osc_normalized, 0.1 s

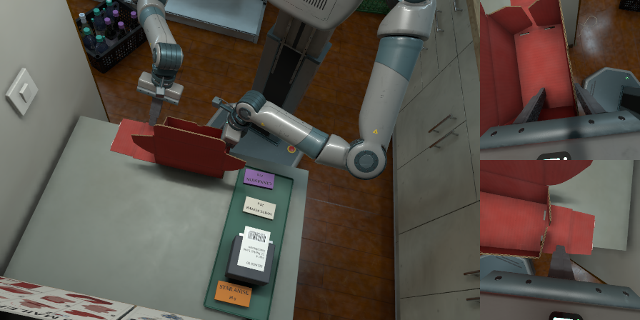R 500 -244 892, 32 -4 -95, 32 -94 14, 0. L 442 -31 865, 16 -26 -95, -94 -33 -7, 74. Base. Camera 960 189 1909, -44 -10 -89, -51 85 15

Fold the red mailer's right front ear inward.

[-0.026, -0.073, -0.004, 0.046, -0.089, 0.013, 1.00, 0.000, 0.000, 0.000, 0.000, 0.000, 0.000, -0.17, 0.000, 0.000, 0.000]
